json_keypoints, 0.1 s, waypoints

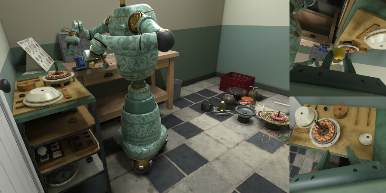R 448 -208 1011, 51 26 -82, 45 -89 0, 51. L 386 205 1007, 12 -80 -58, 99 15 0, 32. Base. Camera 588 1204 1237, -43 -80 -42, -87 49 -5
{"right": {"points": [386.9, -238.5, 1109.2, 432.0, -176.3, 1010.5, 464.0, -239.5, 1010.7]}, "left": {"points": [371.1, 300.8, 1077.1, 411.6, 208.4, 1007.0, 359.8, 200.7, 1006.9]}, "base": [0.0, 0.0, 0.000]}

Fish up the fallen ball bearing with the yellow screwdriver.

{"right": {"points": [387.0, -238.1, 1108.9, 432.1, -175.9, 1010.1, 464.1, -239.1, 1010.3]}, "left": {"points": [371.5, 300.9, 1076.7, 407.5, 207.6, 1007.0, 365.3, 201.1, 1007.0]}, "base": [12.1, -2.4, -0.001]}
